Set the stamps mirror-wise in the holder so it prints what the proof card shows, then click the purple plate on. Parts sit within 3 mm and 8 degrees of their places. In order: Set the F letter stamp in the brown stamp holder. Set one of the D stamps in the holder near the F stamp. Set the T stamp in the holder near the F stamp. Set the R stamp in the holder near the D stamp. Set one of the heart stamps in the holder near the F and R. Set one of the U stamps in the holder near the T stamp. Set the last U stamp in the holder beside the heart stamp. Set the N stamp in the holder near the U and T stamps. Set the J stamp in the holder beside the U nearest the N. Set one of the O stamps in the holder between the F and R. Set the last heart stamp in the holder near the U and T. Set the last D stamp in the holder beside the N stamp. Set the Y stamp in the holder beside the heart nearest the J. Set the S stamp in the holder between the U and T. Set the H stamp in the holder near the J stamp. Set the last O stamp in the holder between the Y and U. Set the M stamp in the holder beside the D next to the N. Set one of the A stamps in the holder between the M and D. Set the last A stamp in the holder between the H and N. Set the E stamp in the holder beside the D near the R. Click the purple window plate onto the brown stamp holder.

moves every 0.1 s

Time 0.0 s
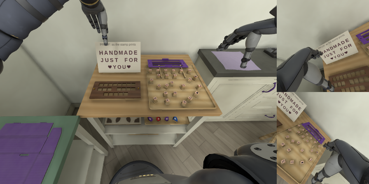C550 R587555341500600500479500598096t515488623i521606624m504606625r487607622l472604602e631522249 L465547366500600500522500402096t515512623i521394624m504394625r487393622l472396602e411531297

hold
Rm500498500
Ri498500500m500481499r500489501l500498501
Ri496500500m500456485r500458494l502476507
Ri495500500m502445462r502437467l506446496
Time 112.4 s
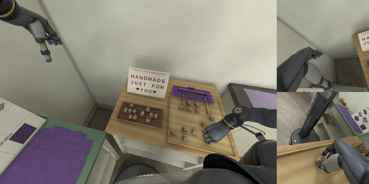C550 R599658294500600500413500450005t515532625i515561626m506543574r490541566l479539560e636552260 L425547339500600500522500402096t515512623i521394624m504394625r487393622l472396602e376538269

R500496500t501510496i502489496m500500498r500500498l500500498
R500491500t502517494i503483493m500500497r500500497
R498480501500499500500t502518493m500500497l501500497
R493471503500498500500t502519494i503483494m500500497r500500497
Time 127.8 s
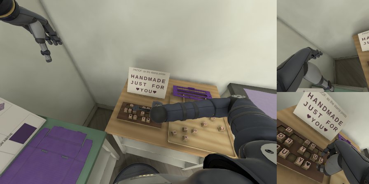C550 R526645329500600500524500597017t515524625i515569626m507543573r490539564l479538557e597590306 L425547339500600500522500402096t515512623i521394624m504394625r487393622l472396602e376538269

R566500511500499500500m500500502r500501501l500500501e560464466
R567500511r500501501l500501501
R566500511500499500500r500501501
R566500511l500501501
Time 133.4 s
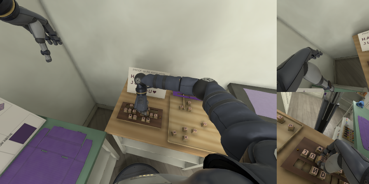C550 R512651334524597505478510403004t516533624i517561625m507545563r490543556l478542551e569582322 L424547339500600500522500402096t515512623i521394624m504394625r487393622l472396602e376538269

hold
hold
hold
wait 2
R501500499500501500500
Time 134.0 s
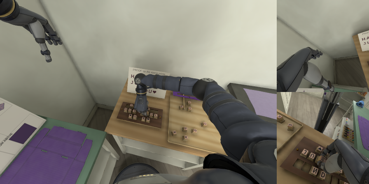C550 R512651334524597505478510403004t516533624i517561625m507545563r490543556l478542551e569582322 L424547339500600500522500402096t515512623i521394624m504394625r487393622l472396602e376538269

R501501498500502500500
R501503498
R500505499
R499504499
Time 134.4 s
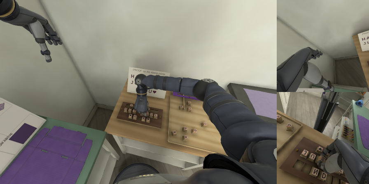C550 R512653334524597504476510403004t516533624i517561625m507545563r490543556l478542551e569583322 L424547339500600500522500402096t515512623i521394624m504394625r487393622l472396602e376538269

R498502499
R499502499
R500503500500500502500
R502503501499499507500
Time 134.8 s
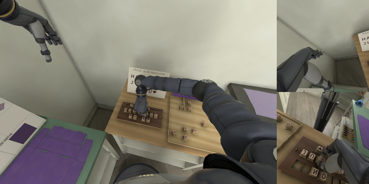C550 R512654333523597504476510403004t516533624i517561625m507545563r490543556l478542551e569584322 L425547339500600500522500402096t515512623i521394624m504394625r487393622l472396602e376538269

R505504501498499512500
R507504501497499515500
R507504501497500515500
R504503501498500510500
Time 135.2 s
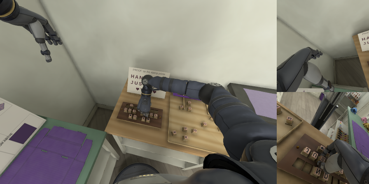C550 R513655334503600501476502403004t516533624i517561625m507545563r490543556l478542551e577586319 L424547339500600500522500402096t515512623i521394624m504394625r487393622l472396602e376538269

hold
hold
R500500500t502511496i501489496
Rt501504499i500496499
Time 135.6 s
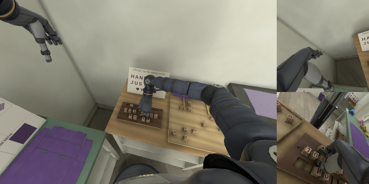C550 R514656334500600500476500403005t516533624i517561625m507545563r490543556l478542551e578586318 L425547339500600500522500402096t515512623i521394624m504394625r487393622l472396602e376538269

Rt500499500i500501500
R500499500t500498500i500502500
Rt500497500i500503500
R500498499t500497500i500503500
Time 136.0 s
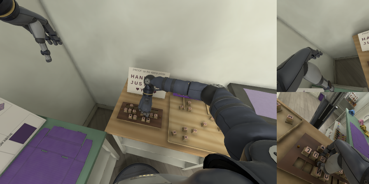C550 R514655334500600500476500403008t516531624i516563625m507545563r490543556l478542551e578586318 L424547339500600500522500402096t515512623i521394624m504394625r487393622l472396602e376538269

R500495499
R501490500t500496500i500505500m500500501r500499501l500500501e504492502
R503481500t500496500m500499505r500498504l501498503
R508475499500502500500t499496500i499503500m500499506r500499503l501497504
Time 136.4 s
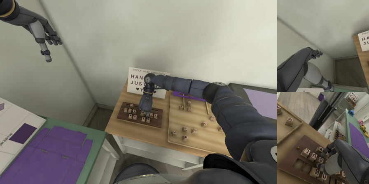C550 R514651334500600500476500403015t516526624i516568625m507544564r490542557l478542552e580583319 L425547339500600500522500402096t515512623i521394624m504394625r487393622l472396602e376538269

R522478498500504500500m500500506r500499506l500499503
R538487497500506500500m500500506r500499505l500500502
R552495497500508500500m500500505r500500504l500500502
R561499496500510500500m500499503r500500502e548486475
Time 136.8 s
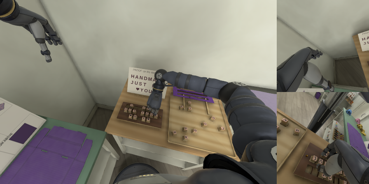C550 R529644333500600501468501405017t515524624i515569625m507544572r490541563l478540556e595579313 L425547339500600500522500402096t515512623i521394624m504394625r487393622l472396602e376538269

R564500496499510500500m500500502r500500502l500500502
R564500496499510500500
R565500495500510500500l501500502
R565500495500511500500r500499501
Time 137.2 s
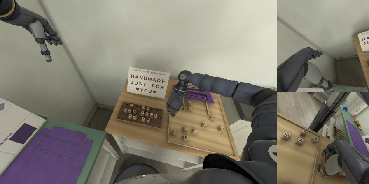C550 R557644331500600500454500411017t515524624i515569625m507544574r490541565l478540558e614573299 L424547339500600500522500402096t515512623i521394624m504394625r487393622l472396602e376538269

R565500496500511500500
R565500496500510500500l500499501
R565500496500510499500
R564501496499510499500
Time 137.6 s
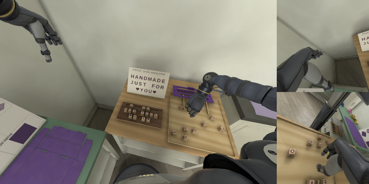C550 R586645330500600501440500420017t515524624i515569625m507544574r490540566l479539559e625566286 L424547339500600500522500402096t515512623i521394624m504394625r487393622l472396602e376538269

R564503496499510500500
R562507496500510500500
R554513496500509499500
R544516497500507499500e500501499
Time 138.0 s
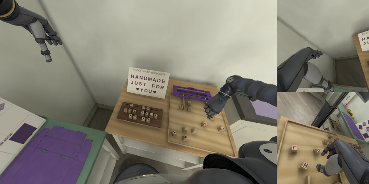C550 R612648328500600500429500430017t515524624i515569625m507544574r490540566l478539559e629563280 L424547339500600500522500402096t515512623i521394624m504394625r487393622l472396602e376538269

R528513498500504500500e498501503
R513507500500502500500
R504503500500501499500
hold
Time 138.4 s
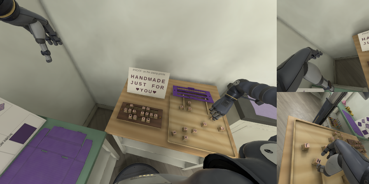C550 R620652328500600500426500433017t515524624i515569625m507544574r490540566l478539559e628564281 L425547339500600500522500402096t515512623i521394624m504394625r487393622l472396602e376539269

hold
hold
R499505500t500503500i500498500
R499509501500499500500t500504499i500496499
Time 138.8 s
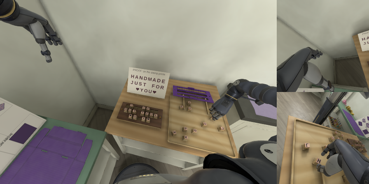C550 R620652328500600500426500433016t515525624i515569625m507544574r490540566l478539559e628565281 L424547339500600500522500402096t515512623i521394624m504394625r487393622l472396602e376539269

R499512501t500502500i500498500
R499513500t500503500i500497500r500500499
R499511500t500500501i500499501r500501500
R500508500t500503500i500496500
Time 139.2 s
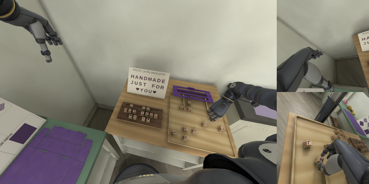C550 R620658328500600500426500433011t515528624i516566625m507544574r490540566l478539559e627567283 L424547339500600500522500402096t515512623i521394624m504394625r487393622l472396602e376539269

Rt500503500i500496500
Rt500504500i500495500
Rt500503500i500496500
Rt500501500
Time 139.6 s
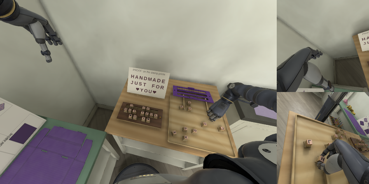C550 R620659328500600500426500433007t515531624i515562626m507544574r490541566l478539559e626568284 L424547339500600500522500402096t515512623i521394624m504394625r487393622l472396602e376539269

R500496500t500505499i501494498m500500499r500500499
R500491500t501512497i502488496m500500497r500500497l501501498
R498480500t502517494i503484494
R493471501500499500500m500500497r500500497l501501497
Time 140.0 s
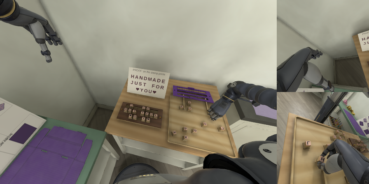C550 R619654328500600500426500433005t515532624i516560625m507544572r490541564l479540558e627566282 L424547339500600500522500402096t515512623i521394624m504394625r487393622l472396602e376539269

R481470502500496500500t501517494i502484494m500500497r500500497
R467476504500494500500t501516495m500500497r500500497l500500498
R453487506500491500500m500500497r500500497l500500498
R443495508500489500500m500500497r500500497l500500498
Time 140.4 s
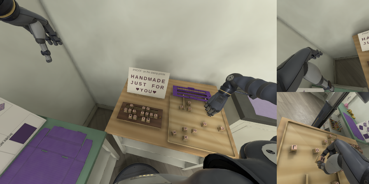C550 R606644330501600501433501426004t515532624i516560625m507544568r490541560l479540555e628563281 L424547339500600500522500402096t515512623i521394624m504394625r487393622l472396602e376539269

R437500509499488500500
R435500509499488499500m500500497r500501497l500501498e482513529
R435500509499488497500
R435500509500488495500m500500497l500501498
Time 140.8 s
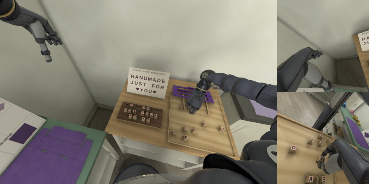C550 R579644333503600500447501415005t515532624i516560625m507544565r490541557l479541553e621568293 L424547339500600500522500402096t515512623i521394624m504394625r487393622l472396602e376538269

R435500508500488493500
R435500508500488492500m500501498r499501499l500501499
R435500509500489492500e452512540
R436500508501489492500e447509538
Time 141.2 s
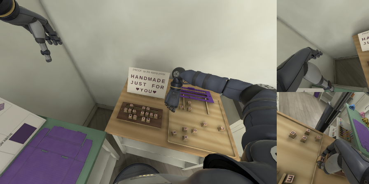C550 R551644337514599501464506407005t515532624i516560625m507545563r490542556l478542551e603575309 L424547339500600500522500402096t515512623i521394624m504394625r487393622l472396602e376538269

R442503507501490493500e447509531
R450507505501491494500e450509524
R466512504501494496500
R482516502501497498500
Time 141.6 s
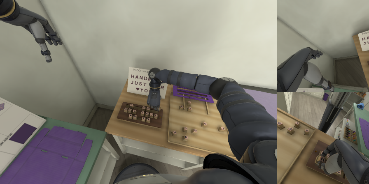C550 R530647340524597505477510403005t515532624i516560625m507545562r490542556l478542551e583579320 L425547339500600500522500402096t515512623i521394624m504394625r487393622l472396602e376538269

R493513501
R499508500500499500500
hold
hold
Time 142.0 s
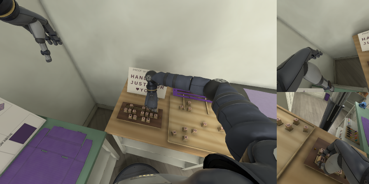C550 R528651340524597505478510403005t515532624i516560625m507545562r490542556l478542551e579581320 L424547339500600500522500402096t515512623i521394624m504394625r487393622l472396602e376538269

hold
R501502500501501500500
R502505500500502500500
R501506499
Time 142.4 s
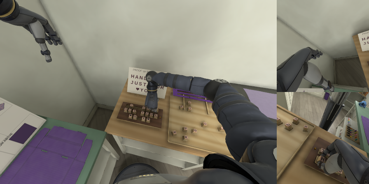C550 R528652340524597505477511403005t515532624i516560625m507545562r490542556l478542551e580581320 L425547339500600500522500402096t515512623i521394624m504394625r487393622l472396602e376538269

R500506499
R499504499
R498502499
R498501500501500501500
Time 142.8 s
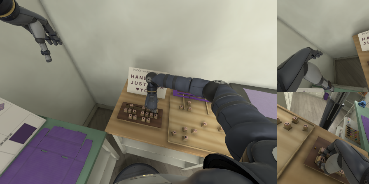C550 R528654339524597504477510403005t515532624i516560625m507545562r490542556l478542551e579582320 L425547339500600500522500402096t515512623i521394624m504394625r487393622l472396602e376538269

R500502500500500503500
R502503501499499507500
R504504501498499512500
R506504501497499515500
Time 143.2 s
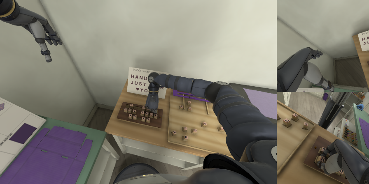C550 R528655340514599503477507403005t515532624i516560625m507545562r490542556l478542551e582583318 L425547339500600500522500402096t515512623i521394624m504394625r487393622l472396602e376538269

R506505501497500515500
R504503501498500510500
hold
hold
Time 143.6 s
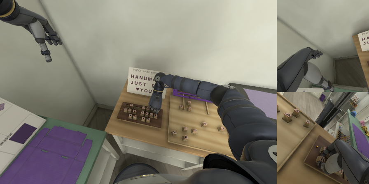C550 R529656340499600500477500403005t515532624i516560625m507545562r490542556l478542551e586585315 L424547339500600500522500402096t515512623i521394624m504394625r487393622l472396602e376538269

hold
hold
Rt503517495r500501500
hold
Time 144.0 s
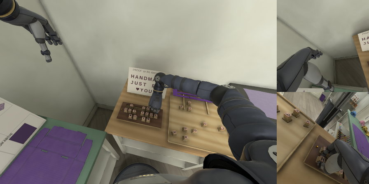C550 R529656340500600500477500403005t515532624i516560625m507545562r490543556l478542551e587585316 L424547339500600500522500402096t515512623i521394624m504394625r487393622l472396602e376538269

hold
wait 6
Rt501509497i501491497
R500500500t500501500i500499500
Rt500499500i500501500
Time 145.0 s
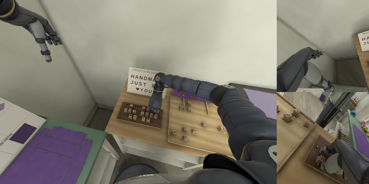C550 R529656340500600500477500403006t515532624i516560625m507545562r490543556l478542551e587585316 L425547339500600500522500402096t515512623i521394624m504394625r487393622l472396602e376538269

Rt500498500i500503500
R500500500t500497500i500504500
R500499500t500497500
R500495499i499504500
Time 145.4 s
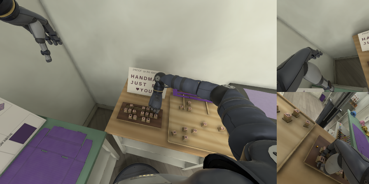C550 R529656340500600500477500403010t515528624i516563625m507545562r490543556l478542551e587585315 L425547339500600500522500402096t515512623i521394624m504394625r487393622l472396602e376538269

R501490499t500497500i499506500m500500501r500500501l500500501
R503481499t500497500i500505500m500499505r500498503l501498503
R507474498t500497500m500498507r500497504l501497504e512486500
R519478494500499500500m499498508r500498507l500499504e521485495
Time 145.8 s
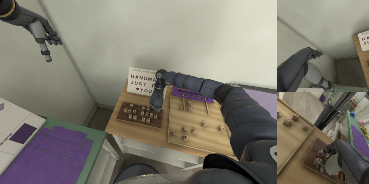C550 R531648339500600501477500403016t515525624i515569625m507544567r490541559l479540554e590581315 L425547339500600500522500402096t515512623i521394624m504394625r487393622l472396602e376538269

R533487490m499500506l500500503
R547494485499498500500m500501504r500500504l500500503
R557498482499497500500m500500502r500500502
R561500481500497500500m500500502r500500502
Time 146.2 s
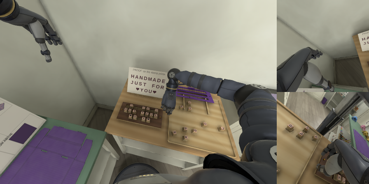C550 R550645334500600500480500402017t515524624i515570625m506543573r490540565l478540558e605576307 L424547339500600500522500402096t515512623i521394624m504394625r487393622l472396602e376538269

R561500481500498500500l501500501
R561500481500498500500
R561501481499497499500l501500501e530481468
R561504481499497499500e525481470
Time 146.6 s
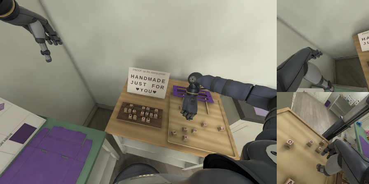C550 R576645326500600500483500401017t515524624i515570625m506543574r490540566l479540559e620569293 L424547339500600500522500402096t515512623i521394624m504394625r487393622l472396602e376538269

R559507482500497500500e521482472
R552512484e515489477
R542515488500499499500e509495484
R526513492499499499500
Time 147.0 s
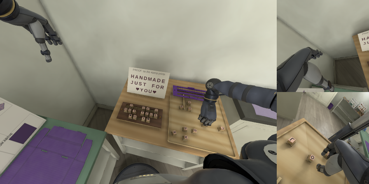C550 R599650319499600501486501401017t515524624i515570625m506543574r490540566l479540559e627564283 L424547339500600500522500402096t515512623i521394624m504394625r487393622l472396602e376538269

R513508496
hold
hold
hold
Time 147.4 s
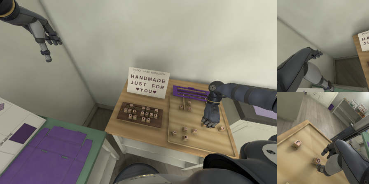C550 R603652318500600500487500401017t515524624i515570625m506543574r490540566l479540559e628564282 L424547339500600500522500402096t515512623i521394624m504394625r487393622l472396602e376538269

R500500500
R500501500t500502500i500497500
R500505500t500504499i500496499r500500499
R500508500501499500500t500502500i500498500r500500499
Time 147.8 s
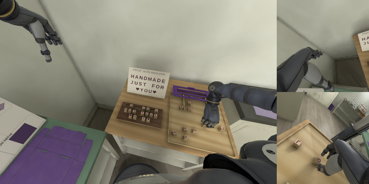C550 R603653318500600500487500401014t515526624i516567625m506543574r490540566l479540559e628564282 L424547339500600500522500402096t515512623i521394624m504394625r487393622l472396602e376538269

R500511500t500505499i500496499
R500512499t500501501i500499501r500500501
R500511500t500503500i500497500
R500508500t500502501i500497501
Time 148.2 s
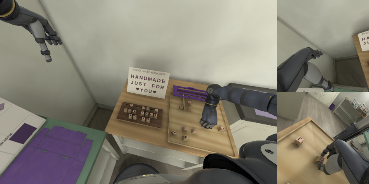C550 R602658318500600501488501401010t515529624i516565625m506543574r490540566l479540559e627566283 L425547339500600500522500402096t515512623i521394624m504394625r487393622l472396602e376538269

Rt500504500i500495500
Rt500504500i500495500
Rt499505500i500494500
R500499500t500504499i500495499r500500499
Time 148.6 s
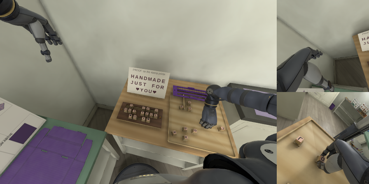C550 R603658318500600501488501401006t515532625i515561626m506543574r490540567l479540559e627567284 L425547339500600500522500402096t515512623i521394624m504394625r487393622l472396602e376538269

R500496500t501511497i502489496m500500497r500500497l500500498
R499491500t502517494i503483493
R497480500t502518494m500500497r500500497l500500497
R493471501t502519494i503483494m500500497r500500497
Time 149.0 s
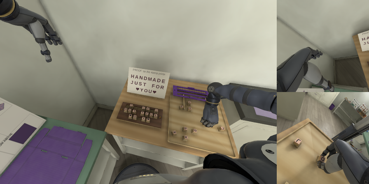C550 R602652318500600501488501401004t515533624i516560625m506544571r490540563l479540557e627565282 L424547339500600500522500402096t515512623i521394624m504394625r487393622l472396602e376538269

R480471502500501500500t502518494m500500497r500500497l501501498
R465477503m500500497r500500497l501501498
R449487505499501500500m500500497r500500497l500501498
R439495506499502500500e484514525
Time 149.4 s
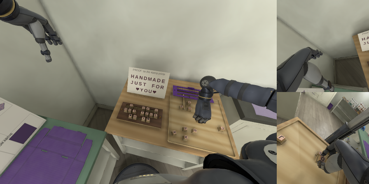C550 R584644319500600500486500401004t515533624i516560626m506544567r490540560l479541554e626565285 L424547339500600500522500402096t515512623i521394624m504394625r487393622l472396602e376538269

R433499507500502500500m500500497r500501497l500500498e479515530
R432500506500502500500e474516533
R431500505500502500500m500500497l500501498
R431500506501502499500
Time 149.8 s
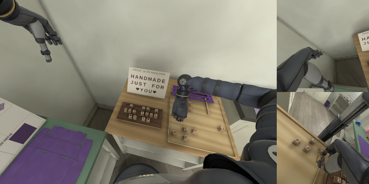C550 R555644322501600500483500401004t515533624i516560626m507544564r490541557l478541552e615572299 L425547339500600500522500402096t515512623i521394624m504394625r487393622l472396602e376538269

R431500506501502497500m500501498r500501499
R431500506502502495500
R431500506502502494500e446513533
R432500506502502493500t503518494r499501499e440509531
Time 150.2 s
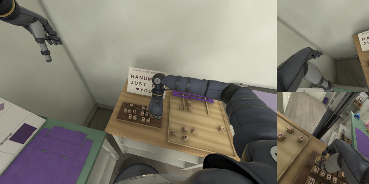C550 R525644324510600502481504402004t515533624i516560626m507545563r490542556l478542551e594580314 L424547339500600500522500402096t515512623i521394624m504394625r487393622l472396602e376538269

R434500506502503492500e437507526
R439501505502503492500
R452503503502502493500
R468507502502501494500
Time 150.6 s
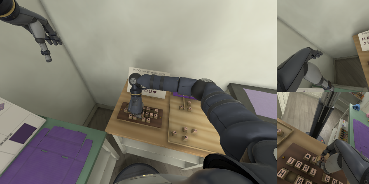C550 R502645326522597504478509403004t515533624i516560626m507545563r490542556l478542551e568583322 L425547339500600500522500402096t515512623i521394624m504394625r487393622l472396602e377538269

R484513501
R495516500501500499500
R501513500
R501508500
